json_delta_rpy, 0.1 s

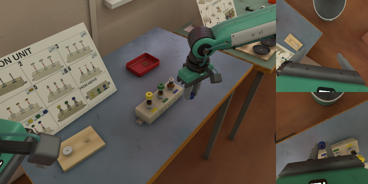R 294 -538 97, 1 -1 -100, 69 73 0, 25. L 536 -40 307, 0 0 -100, 0 100 0, 110. Base. Camera 326 33 636, 20 -70 -69, -97 -24 -3

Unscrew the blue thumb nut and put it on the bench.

{"right": {"position": {"x": -0.1, "y": 0.2, "z": -17.5}, "rotation": {"roll": 0.0, "pitch": 0.0, "yaw": -2.1}, "grip": 0.13}, "left": {"position": {"x": 0.5, "y": -0.3, "z": -0.2}}}
